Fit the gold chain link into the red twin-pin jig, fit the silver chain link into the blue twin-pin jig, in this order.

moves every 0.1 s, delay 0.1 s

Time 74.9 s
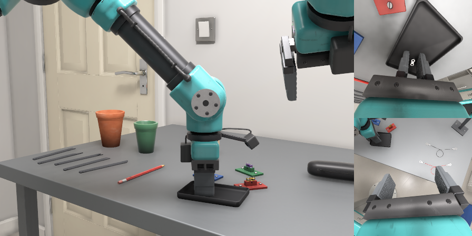C509 R548510377522572566598487482094 L512573455500600500499500400020

L500500500
hold
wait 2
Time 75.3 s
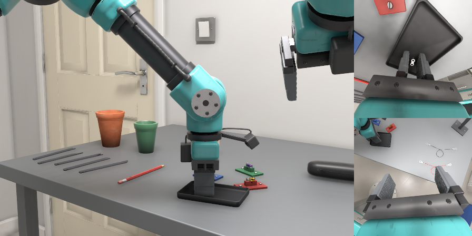C509 R548510377522572566598487482094 L512573455500600500499500400021

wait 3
L500500500500500500480
hold
hold
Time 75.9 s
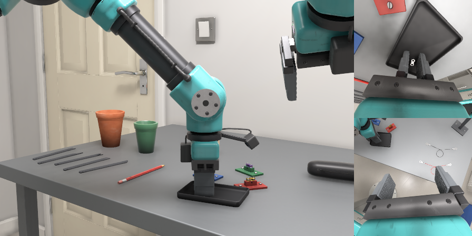C509 R548510377522572566598487482094 L512573455500600500499500400019

hold
hold
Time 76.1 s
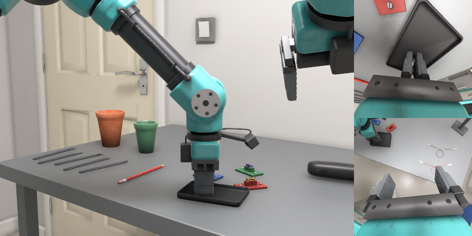C509 R548510377522572566598487482094 L512573455500600500499500400008

hold
L500499500
L500497500
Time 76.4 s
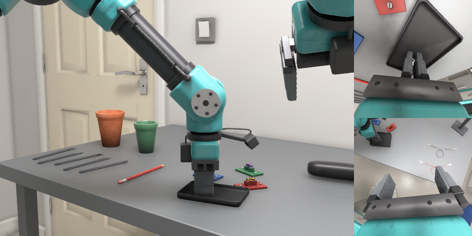C509 R548510377522572566598487482094 L512573455500600500499500400008

L500494501
L500490503500503500500
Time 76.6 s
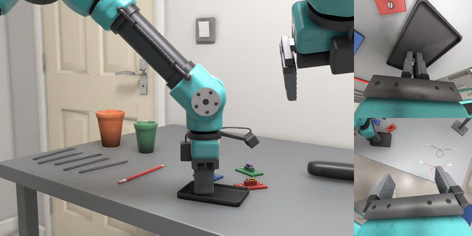C509 R548510377522572566598487482094 L512572455500600500499500400008

L501486507500507500500
L503483514501511500500
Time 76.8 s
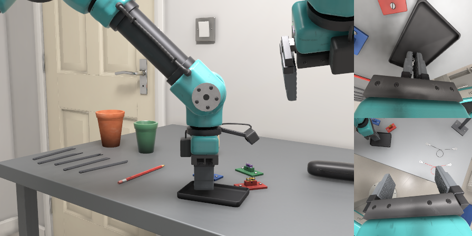C509 R548510377522572566598487482094 L512570456500600500496500400008

L505483522501514500500
L507486530500516500500
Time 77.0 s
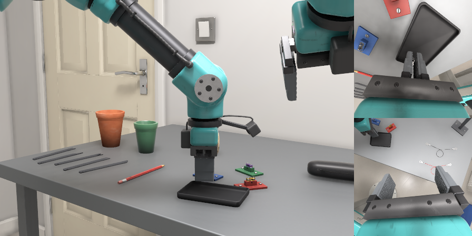C509 R548510377522572566598487482094 L513566460500600500486500401008

L507490534500517500500
L507495536500517500500
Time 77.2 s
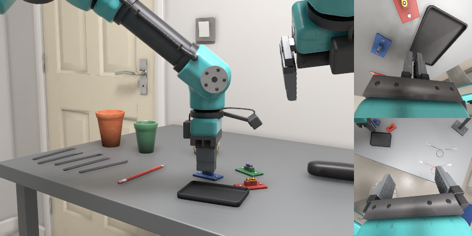C509 R548510377522572566598487482094 L515563467500600500474500403008

L508499536500517499500
L507505531500517499500
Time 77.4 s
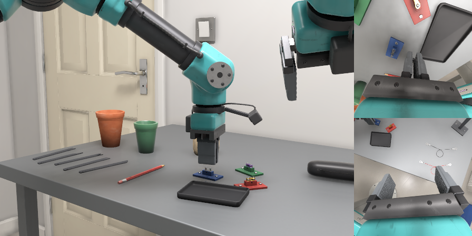C509 R548510377522572566598487482094 L516562475500600500462499408008

L505507526501516500500
L504509516501513500500
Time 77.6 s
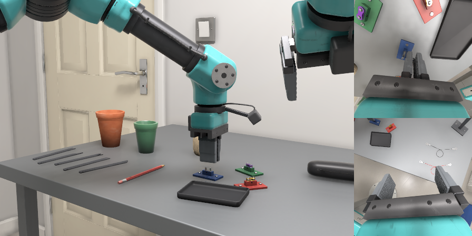C509 R548510377522572566598487482094 L517564482500600499450499413008

L502509509501510500500
L501506504500507500500
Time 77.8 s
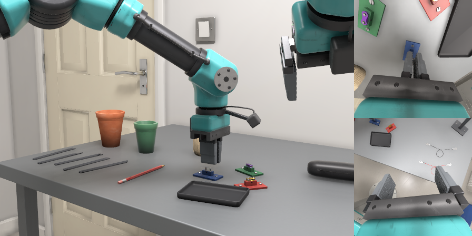C509 R548510377522572566598487482094 L518566485500600500442500418008

L500503501500503500500
hold
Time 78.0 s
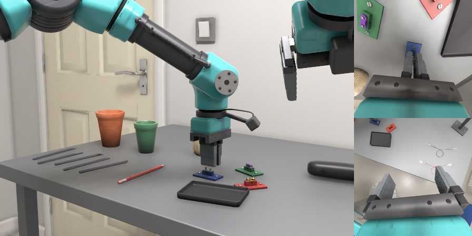C509 R548510377522572566598487482094 L518567485500600500439500421008

hold
hold
hold
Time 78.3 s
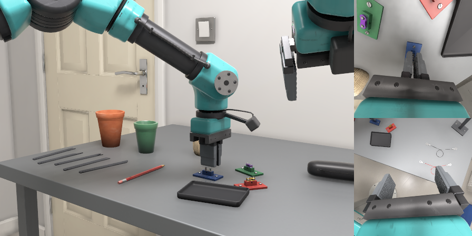C509 R548510377522572566598487482094 L518567485500600500439500421008

hold
L500501500
L500503500
L500505500
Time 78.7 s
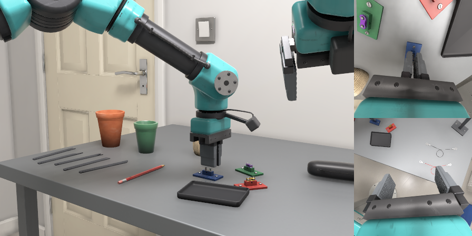C509 R548510377522572566598487482094 L518567485500600500439500421008

L500506501
L500505501
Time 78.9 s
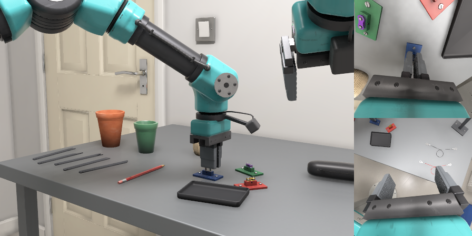C509 R548510377522572566598487482094 L518568485500600500439500421008

L500504500
L500504500
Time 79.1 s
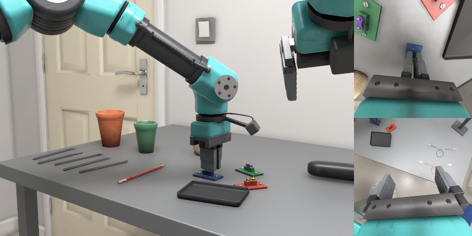C509 R548510377522572566598487482094 L518569485500600500439500421008

L500504500
L500504500
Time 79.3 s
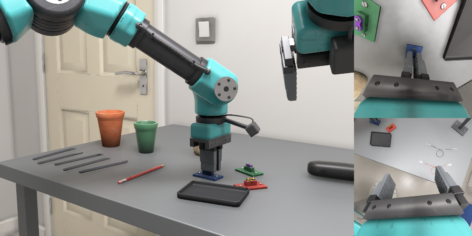C509 R548510377522572566598487482094 L518570485500600500439500421008

L500504500
L500504500
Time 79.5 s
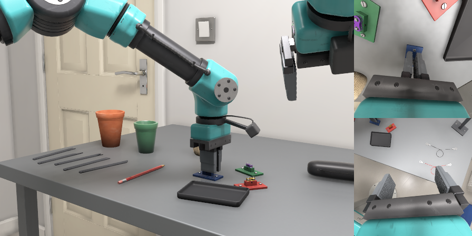C509 R548510377522572566598487482094 L518570485500600500439500421008

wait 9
L500500500
hold
hold
hold
L500500500500500500513
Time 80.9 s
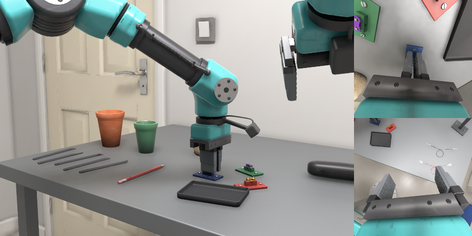C509 R548510377522572566598487482094 L518570485500600500439500421008

hold
hold
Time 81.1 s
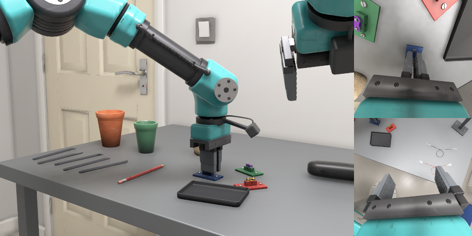C509 R548510377522572566598487482094 L518570485500600500439500421011

hold
hold
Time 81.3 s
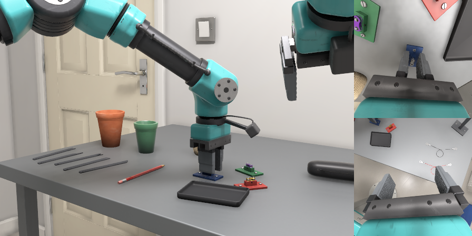C509 R548510377522572566598487482094 L518570485500600500439500421021

L500499500
L499495499500500499500
L499488499501500497500
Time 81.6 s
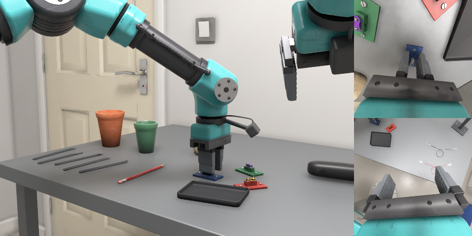C509 R548510377522572566598487482094 L518570485500600500439500421021

L499480499503500495504
L498474499506500491500
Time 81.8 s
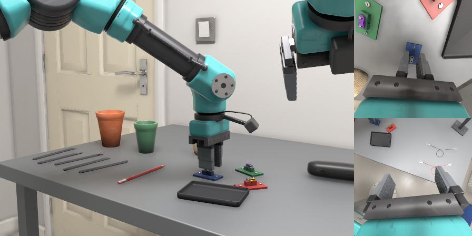C509 R548510377522572566598487482094 L518567485503600501439503421021

L496471499507500488512
L495470498508500486500
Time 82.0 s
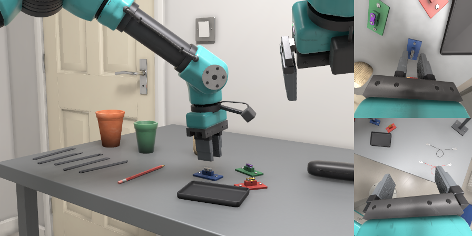C509 R548510377522572566598487482094 L517561485511599507439512421029

L493471497508500486510
L491471496508500485500
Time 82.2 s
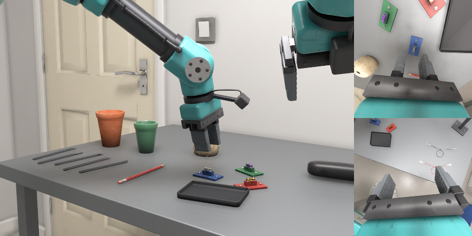C509 R548510377522572566598487482094 L516554484521597513441523422037

L491475497508500486507
L491479496507500488500
